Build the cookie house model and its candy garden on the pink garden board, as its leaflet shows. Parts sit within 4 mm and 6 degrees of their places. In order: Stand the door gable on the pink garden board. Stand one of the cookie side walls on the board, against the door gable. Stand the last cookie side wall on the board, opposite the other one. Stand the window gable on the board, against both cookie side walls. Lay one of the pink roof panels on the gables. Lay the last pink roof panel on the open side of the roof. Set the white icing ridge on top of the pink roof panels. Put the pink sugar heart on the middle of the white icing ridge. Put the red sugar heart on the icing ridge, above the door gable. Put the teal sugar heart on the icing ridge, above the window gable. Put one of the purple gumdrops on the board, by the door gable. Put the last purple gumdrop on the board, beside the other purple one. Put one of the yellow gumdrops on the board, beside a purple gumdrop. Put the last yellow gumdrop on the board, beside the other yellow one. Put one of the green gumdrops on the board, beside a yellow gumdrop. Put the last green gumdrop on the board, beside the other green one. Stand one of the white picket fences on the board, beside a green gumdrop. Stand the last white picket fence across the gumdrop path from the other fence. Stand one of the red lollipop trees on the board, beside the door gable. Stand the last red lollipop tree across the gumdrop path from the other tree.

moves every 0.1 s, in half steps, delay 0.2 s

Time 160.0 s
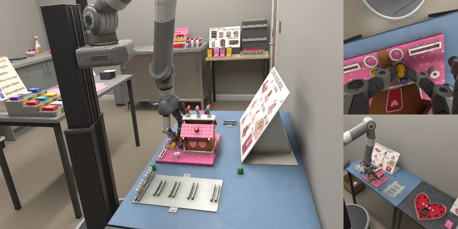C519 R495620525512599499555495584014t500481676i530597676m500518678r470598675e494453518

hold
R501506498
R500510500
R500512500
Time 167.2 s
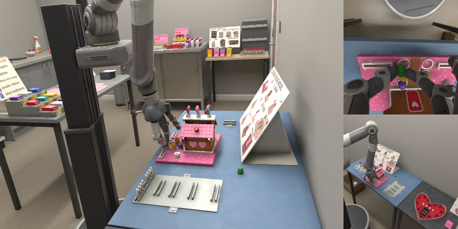C519 R484620513519598503526492596014t500481675i530595676m500517678r470603673e478454501

hold
Rr500499500
Rr500499500
R501502498501498498500r500498501
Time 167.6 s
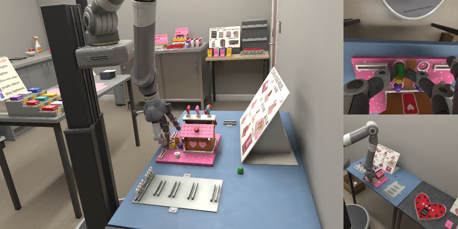C519 R484620514519598504526491596014t500481675i530594677m500517678r470599675e478454501

R501506498
R501508498r500497501
R500510500
R500512500
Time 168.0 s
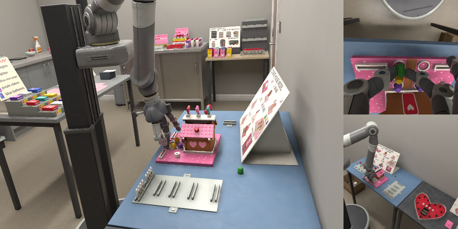C519 R484621513520598504525491596014t500481675i530594677m500517678r470597675e478455500

R500510500r500498501
R500506500
hold
hold
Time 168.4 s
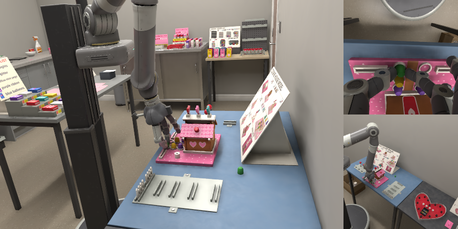C519 R484623513519598504525491596013t500481675i530594677m500517678r470595676e479457499

R500500500
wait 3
Rt500506498m500489496
Rt500502499m500497499
Rt500499500m500501500
